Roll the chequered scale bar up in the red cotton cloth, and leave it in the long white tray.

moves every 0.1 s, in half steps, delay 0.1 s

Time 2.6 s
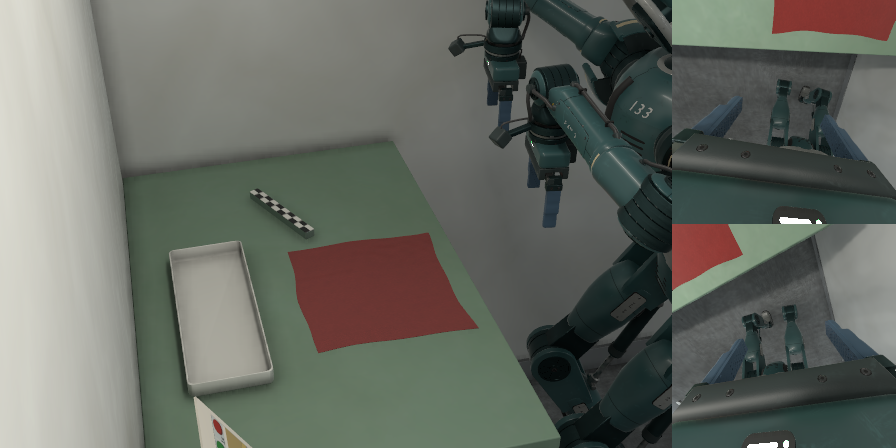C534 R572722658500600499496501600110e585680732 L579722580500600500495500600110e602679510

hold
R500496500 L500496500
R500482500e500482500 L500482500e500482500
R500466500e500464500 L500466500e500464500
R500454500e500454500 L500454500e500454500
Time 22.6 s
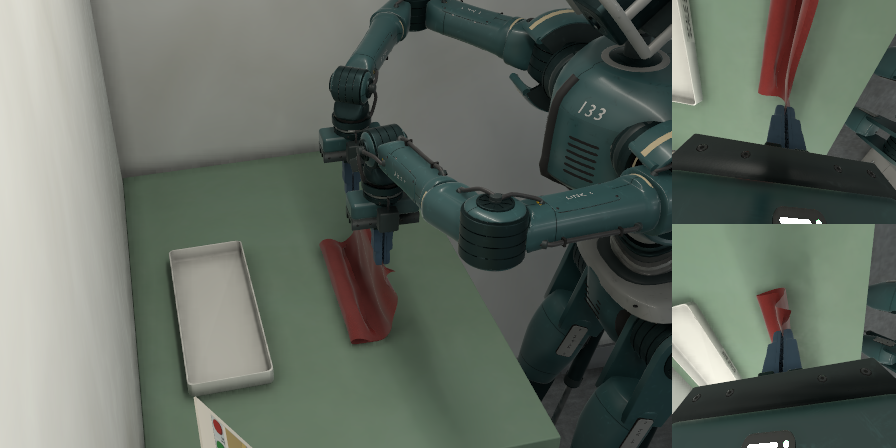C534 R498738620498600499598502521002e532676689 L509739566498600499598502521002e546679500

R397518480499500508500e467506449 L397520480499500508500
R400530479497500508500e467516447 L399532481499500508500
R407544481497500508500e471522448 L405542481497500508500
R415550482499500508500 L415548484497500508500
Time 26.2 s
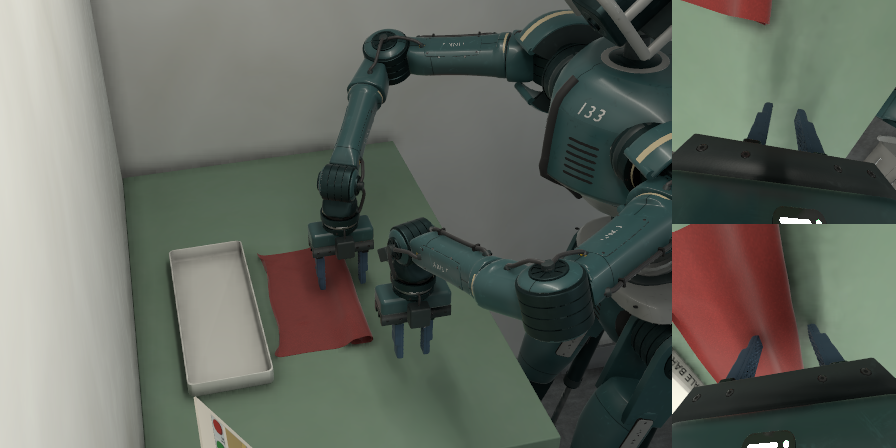C534 R495773597499600500598500521064e519691663 L523763536500600500598500521032e562688476

R500500500500500500460
R500500500500500500460
R500500500500500500460
R500500500500500500460
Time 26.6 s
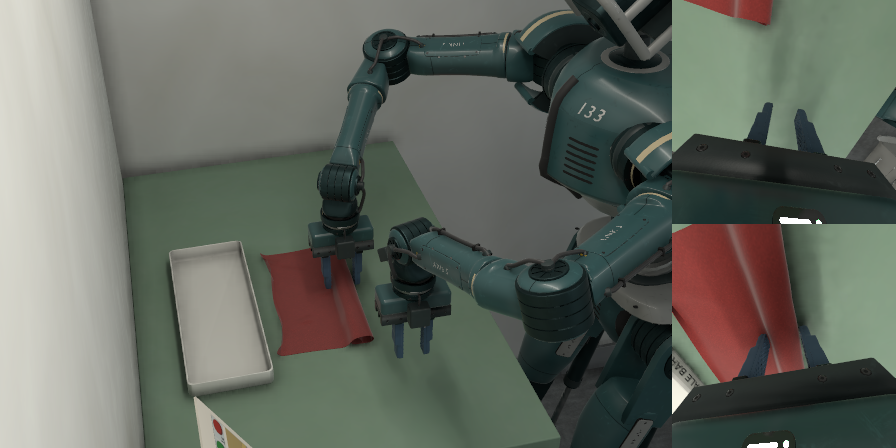C534 R495773597499600500598501521038e519691663 L523763536500600500598500521032e562688476

R500500500500500500490
R500500500500500500490
R500500500500500500490
R500500500500500500490
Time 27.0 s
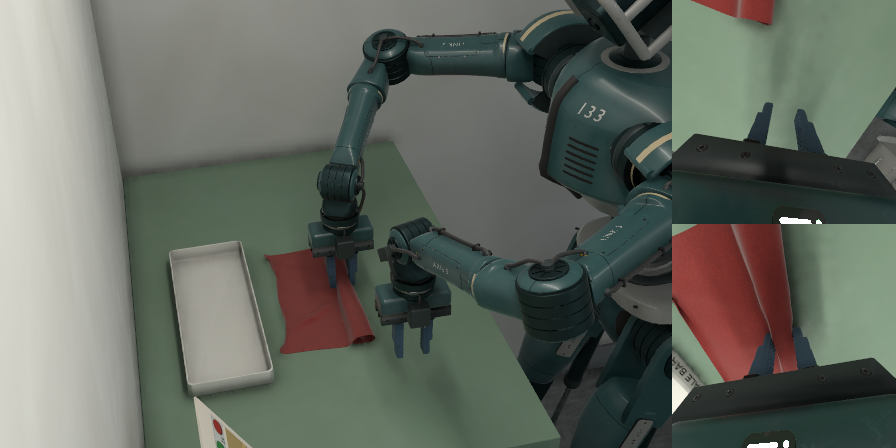C534 R495773597499600500598501521025e519691663 L523763536500600500598500521032e562688476

hold
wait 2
R516460503499500504500
R533422507497500509500
R554410510497500514500
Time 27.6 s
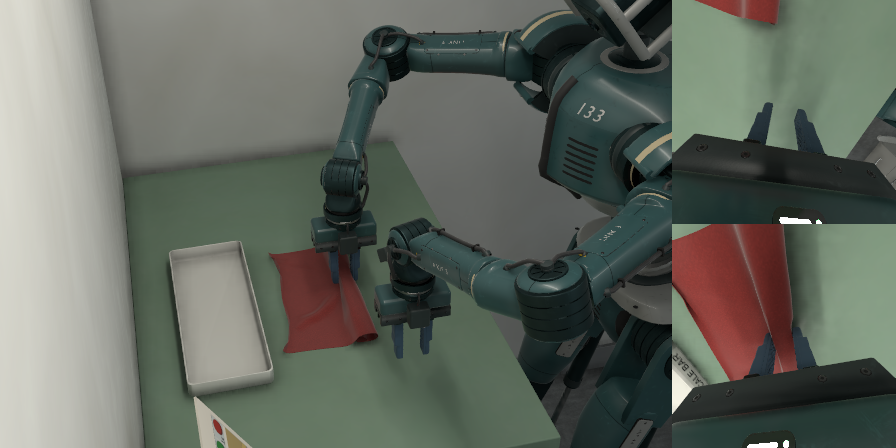C534 R497768598497600499598503521024e519690664 L523763536500600500598500521032e562688476

R569424515497500514500
R577432515497500514500
R581436517497500514500
R585438518497500514500
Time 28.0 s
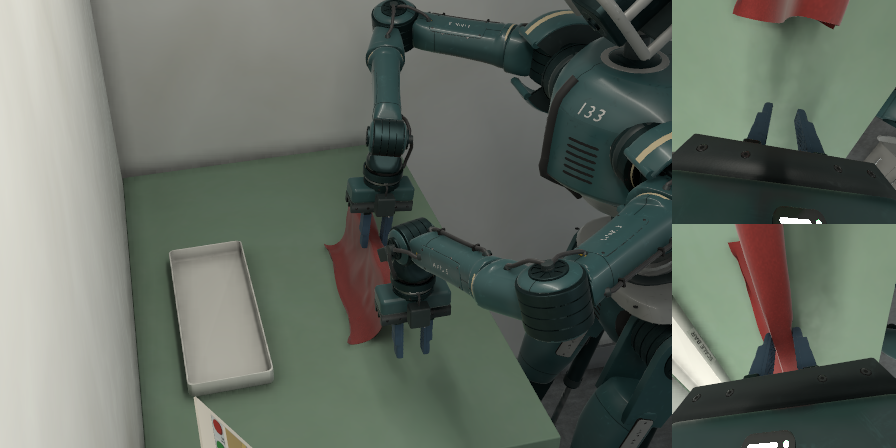C534 R511752601487599497597514521024e523681674 L523763536500600500598500521032e562688476

R583440517497500514500e515466524
R577446515497500514500e511466512
R565458514497500514500e506474506
R539486509e502492501
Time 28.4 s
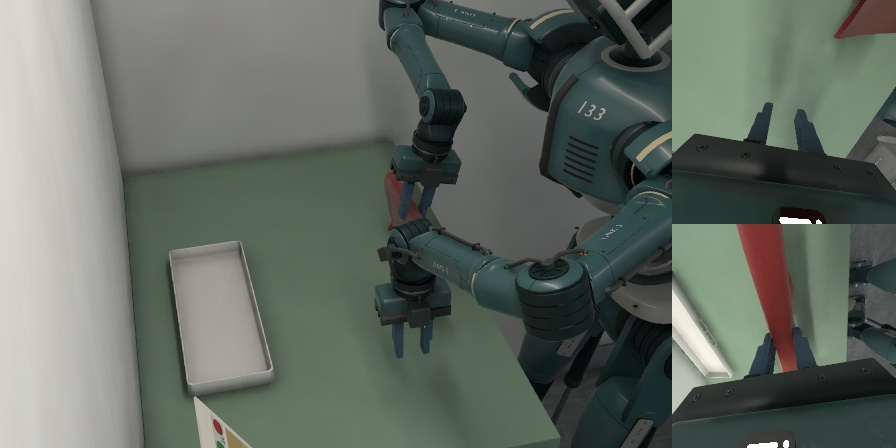C534 R528741604476597495595525521024e526674679 L523763536500600500598500521032e562687476

R510516501499500504500e497510497
R484544497e494524492
R467560493
R456564492501500498500
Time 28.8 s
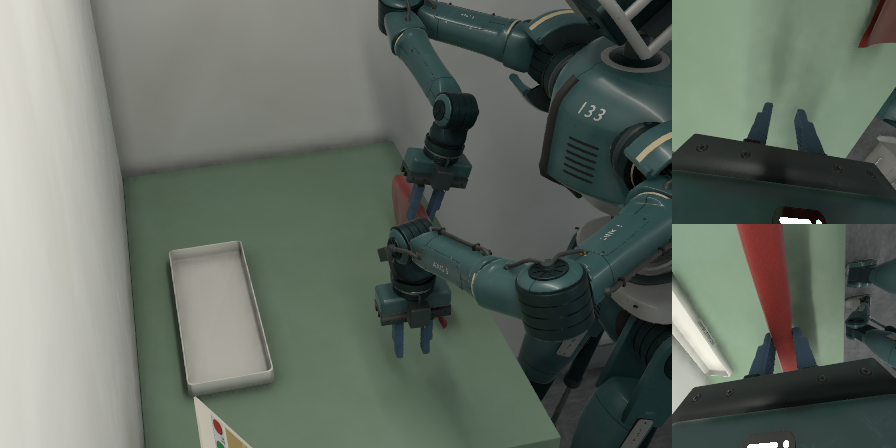C534 R529746605473596494594528520024e526675679 L523763536500600500598500521032e562687476

R453562490501500496500
R449558489502500494500
R445554488500500494500
R441548486502500488500
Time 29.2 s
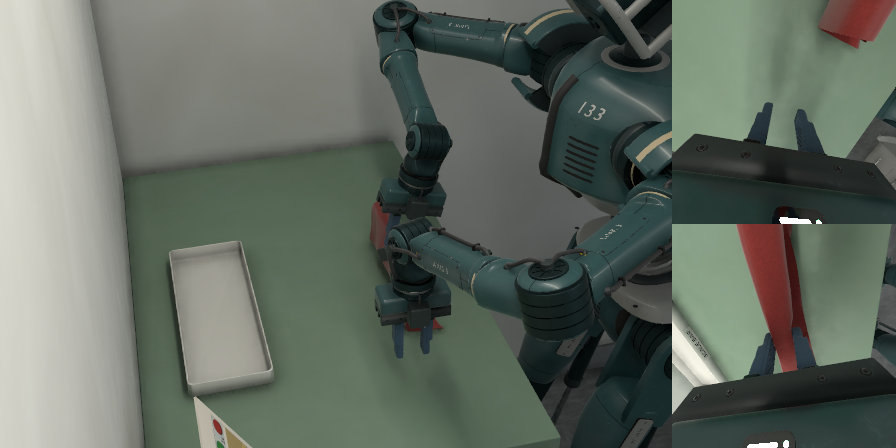C534 R519759602476597495595524521024e524682677 L523763536500600500598500521032e562687476

R441544486503500484500
R439538486504500482500
R441536488505500480500
R446530490503500480500
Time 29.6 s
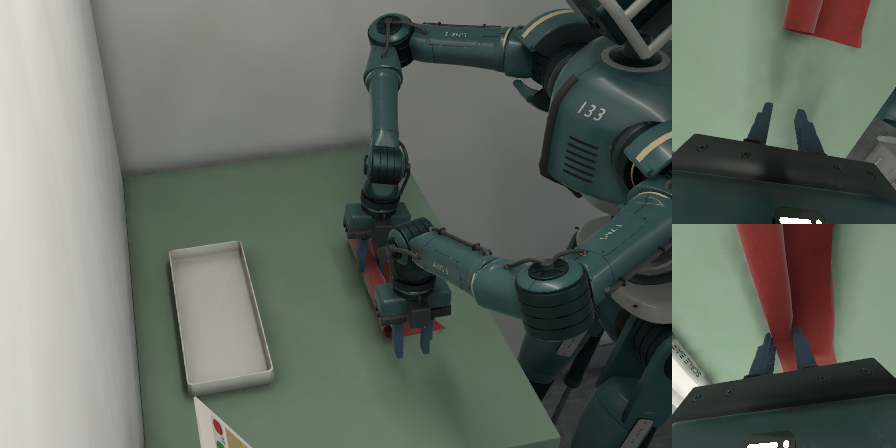C534 R506768599488599498597512521024e522687671 L523763536500600500598500521032e562687476

R456524492503500480513
R475512494502500488500e491504472
hold
hold
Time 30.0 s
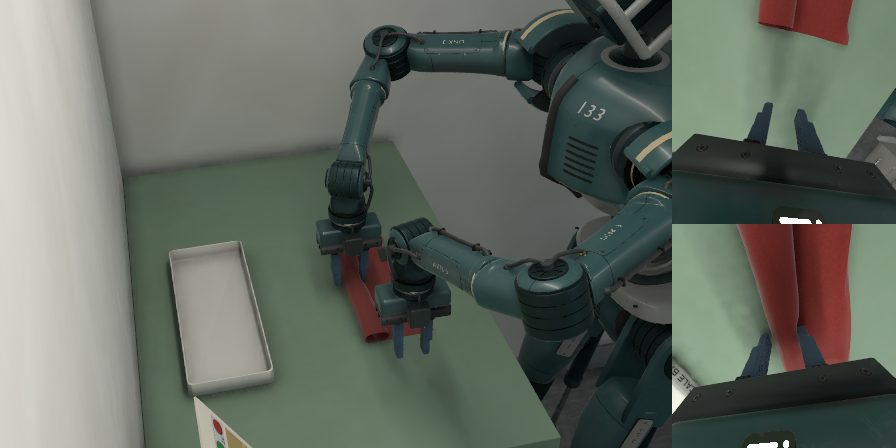C534 R498772598500600500598500521038e519690664 L523763536500600500598500521032e562687476

R501494503 L500500506
R502466507 L503504535
R508440515 L507510566
R524456542500500500497 L510512584
